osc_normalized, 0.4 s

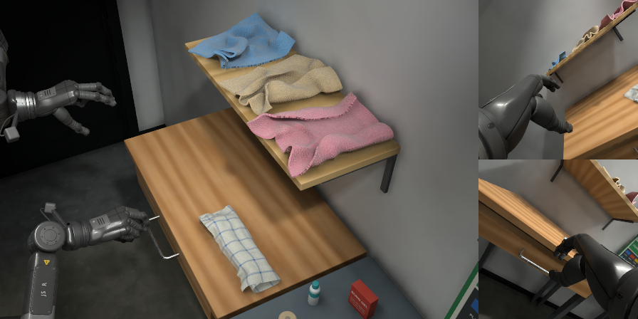R 486 -58 772, 55 3 -84, 83 4 55, 30, tips 15 24 124, 24 70 125, 6 70 125, -10 40 66, -21 39 60. L 481 109 1015, 69 -6 -72, -72 6 -69, 85, tips 15 3 125, 24 -96 126, 7 -97 125, -10 -40 66, -21 -39 60. Base. Camera 348 -911 1771, 32 66 -68, 89 -45 -1

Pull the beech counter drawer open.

[0.138, 0.015, -0.163, -0.002, 0.004, -0.007, 0.36, 0.000, 0.000, 0.000, 0.000, 0.000, 0.000, 0.000, 0.000, 0.000, 0.000, 0.000, 0.000, 0.000, 0.000, 0.000, 0.000, 0.000, 0.000, 0.000, 0.000, 0.000, -0.77, 0.000, 0.000, 0.000, 0.000, 0.000, 0.000, 0.000, 0.000, 0.000, 0.000, 0.000, 0.000, 0.000, 0.000, 0.000, 0.000, 0.000, 0.000]
